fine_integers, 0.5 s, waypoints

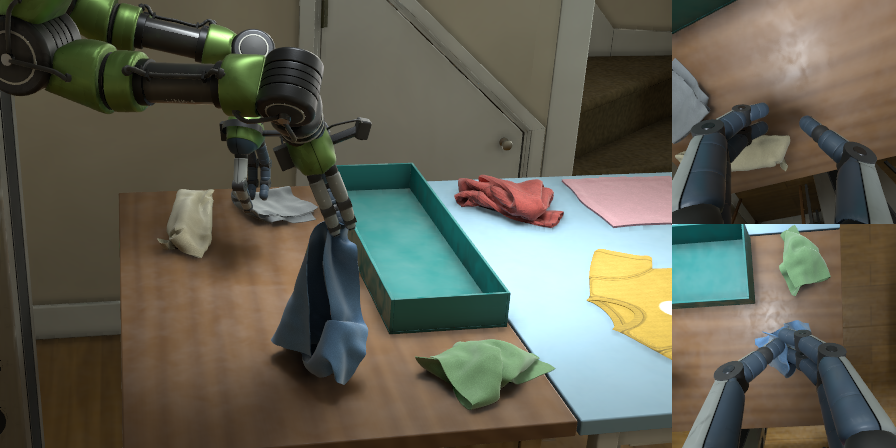R 391 -258 230, 38 0 -93, 3 -100 2, 0, tips 0 -7 146, 12 3 148, -12 3 147. L 313 108 123, 10 0 -99, -42 -91 -5, 34, tips 0 26 145, 12 -25 147, -12 -25 147. Base. Camera 127 -1543 788, 18 90 -39, 98 -18 4
39092,-25771,22984,30712,586,5993,0,0,-729,14597,1151,281,14758,-1152,287,14749,31299,10809,12263,-30386,6736,-1560,3365,0,2601,14549,1151,-2470,14665,-1151,-2478,14679,0,0,0

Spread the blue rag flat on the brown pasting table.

36562,-21220,28461,30513,853,6794,0,0,776,13817,1151,-1019,14115,-1152,-992,14125,31290,10814,12270,-30387,6737,-1566,3436,0,2607,14545,1152,-2565,14655,-1151,-2580,14658,-7,-1,0
